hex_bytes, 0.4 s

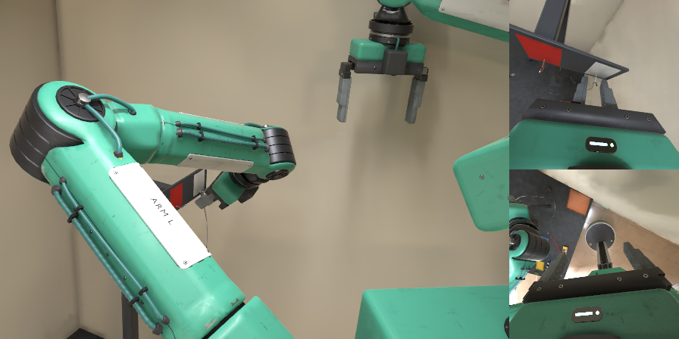R 222 243 851, 0 100 0, 99 0 14, 110. L -63 459 939, -55 67 49, 42 -29 86, 25. Camera 1898, 3 39 92, 100 -7 0

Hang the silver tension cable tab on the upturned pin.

80180880180080080000080080780E800800800C6C
